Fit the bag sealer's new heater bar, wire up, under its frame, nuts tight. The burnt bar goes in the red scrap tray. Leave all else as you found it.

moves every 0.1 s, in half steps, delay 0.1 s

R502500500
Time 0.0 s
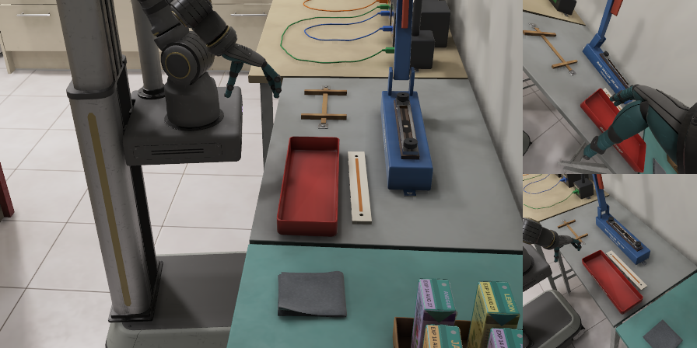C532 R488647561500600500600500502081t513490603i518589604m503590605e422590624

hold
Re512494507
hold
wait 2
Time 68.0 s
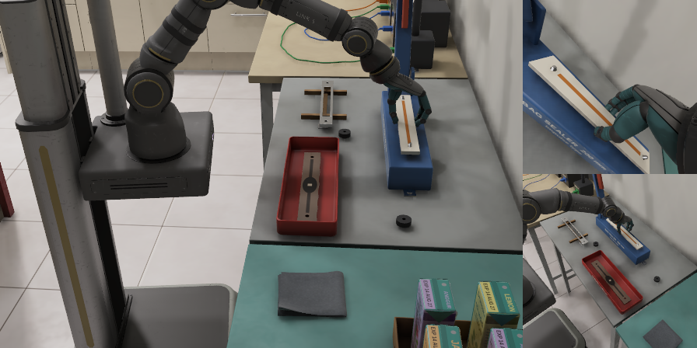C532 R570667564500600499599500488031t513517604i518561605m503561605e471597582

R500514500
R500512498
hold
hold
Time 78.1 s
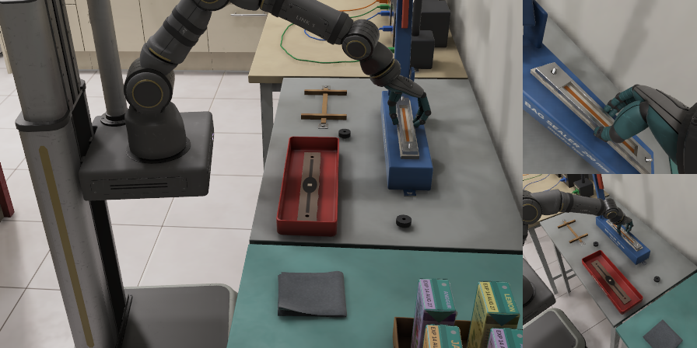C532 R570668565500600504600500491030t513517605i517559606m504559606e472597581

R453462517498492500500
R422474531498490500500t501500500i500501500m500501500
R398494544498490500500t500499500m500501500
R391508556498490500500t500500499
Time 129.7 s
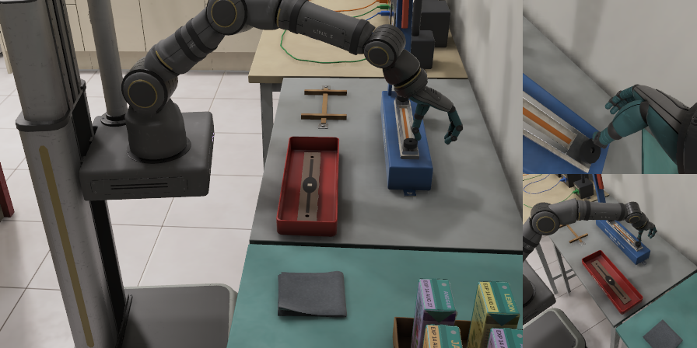C532 R578662536500600500598500481046t512508604i518566605m504566605e481607570

R469516480t498495497
R463514490t496498498
R464514502t493496499
R469512512t491492499
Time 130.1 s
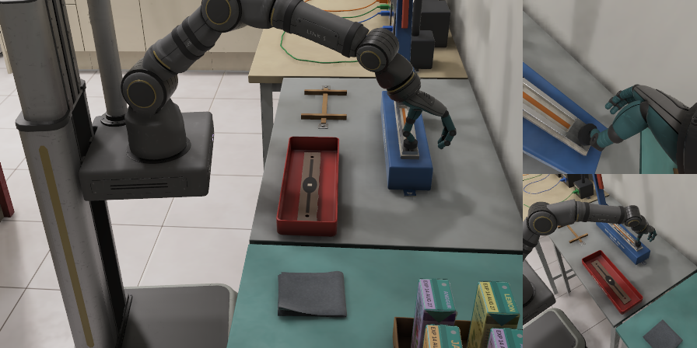C532 R574663533500600500598500480042t517511601i518566605m504566605e479605569

R477512521t490489500
R494512528
R506504530500496498500t499499502
R507486524500482500500t504507503
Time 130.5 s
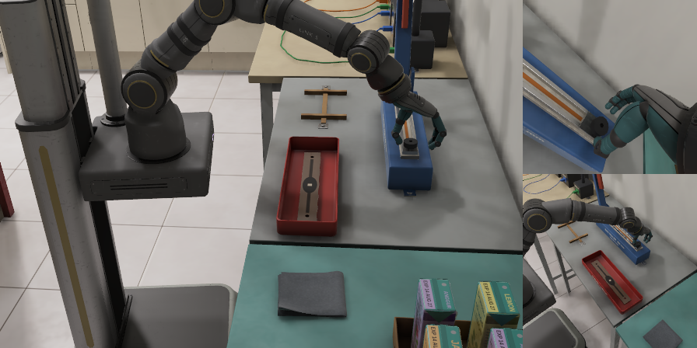C532 R570665536500600500598500480050t508504601i518566605m504566605e475601571

R501474514500468500500t505509503
R486474499500456500500
R471484490500450500500t502504501
R471506488500446500500
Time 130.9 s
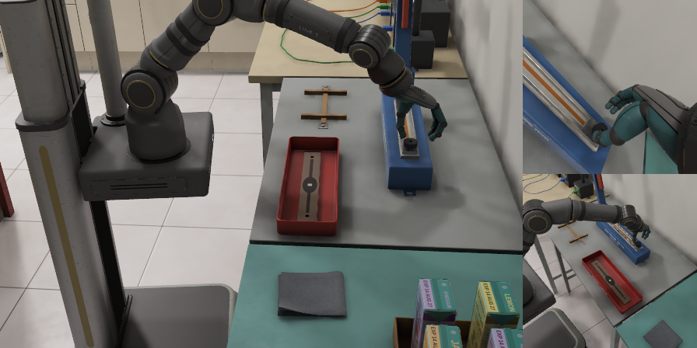C532 R571662539500600500600500494043t512511604i518566605m504566605e475601570

R477524491500446500500
R490528497502446500500
R496522498502444500500t500502500i500497500m500497500
R500510498500432500500t500505500i500495500m500495500
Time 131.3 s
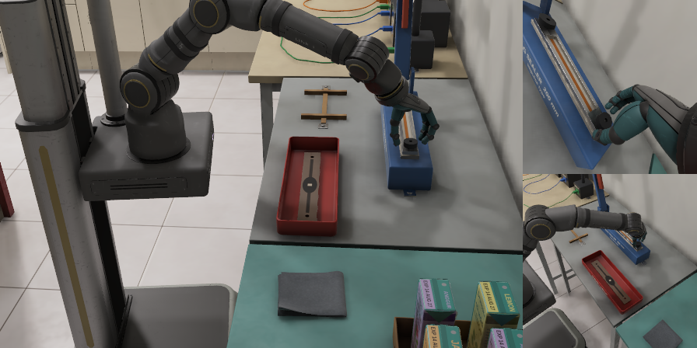C532 R567665537500600500596500526042t513512604i518566605m504566605e474602563

R500502498500422500500
R498500498500436498500t500504500i500495500m500495500
R498500498t500504500i500495500m500495500
Rt500504500i500495500m500495500
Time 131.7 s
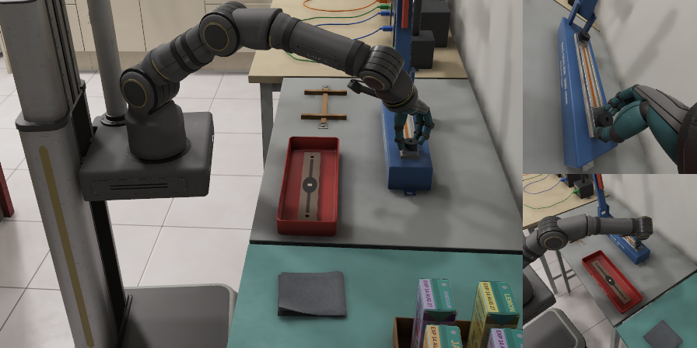C532 R567665537500600500580500560031t513517604i518560605m504560605e478611555

Rt500504500i500495500m500495500
Rt500504500i500495500m500495500
Rt500504500i500495500m499500500
R500500500500500502500t500507499i499495499m500497499
Rt502523492i499486494m500492496
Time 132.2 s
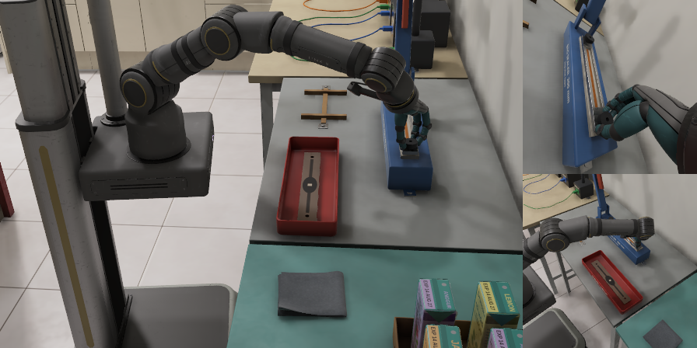C532 R567665537501600500578500563022t513521605i518555606m503556606e479612554

R500500500500514500500t502526490i499483493m501490496
R502500500500540500500t501520493i499487495m500493497
R502498500500566500500t500517494i499489496m500494498
R502498500500584500500t501515495i499490497
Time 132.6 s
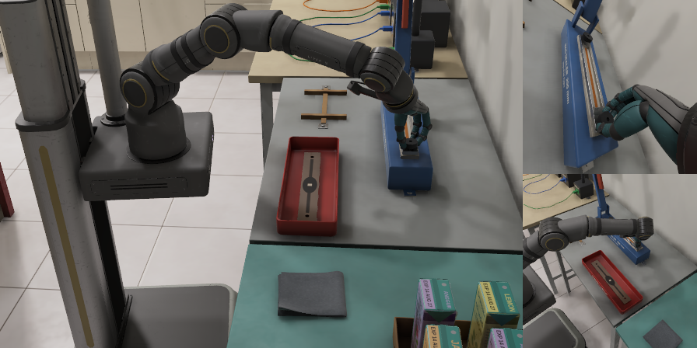C532 R567666537500600500582500558019t513523604i518553605m503555605e478610555

R502498498500590500500t503517495
R502498496500592500500t505519494i499490497
R502498496500592500500t506521493i499489496m501492497
R500500496498592500500t506520493
